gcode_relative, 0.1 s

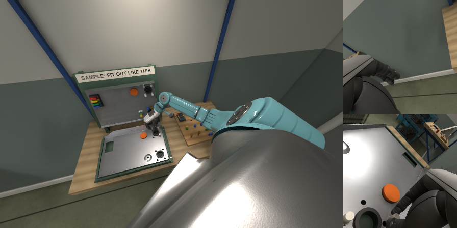R 459 -313 58, 2 3 -100, 48 87 4, 1, tips 15 33 124, 16 54 125, 6 45 63. L 362 302 255, 0 0 -100, -100 0 0, 96, tips 15 12 123, 21 -106 124, 4 -106 125. Base. Head -50 46. Camera 84 -61 633, 45 -53 -72, -76 -65 0

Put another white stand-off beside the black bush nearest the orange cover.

T1 G91 G1 X1.4 Y0.3 Z-3.6 A0.1 B1.4 C0.0 S0.0
